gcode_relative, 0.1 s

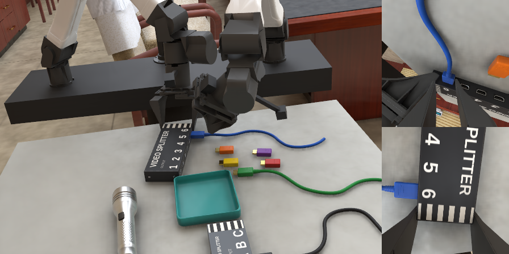R 331 30 20, 22 -5 -97, -15 -99 2, 70. L 374 112 39, -35 -64 -69, 91 -8 -40, 27. Camera 1270 110 513, -88 -5 -47, 1 99 -11

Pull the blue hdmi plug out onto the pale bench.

T1 G91 G1 X0.0 Y0.0 Z0.0 A0.0 B0.0 C0.0 S59.6
T2 G91 G1 X0.4 Y-6.0 Z-4.0 A-0.3 B-0.4 C-0.4 S27.0
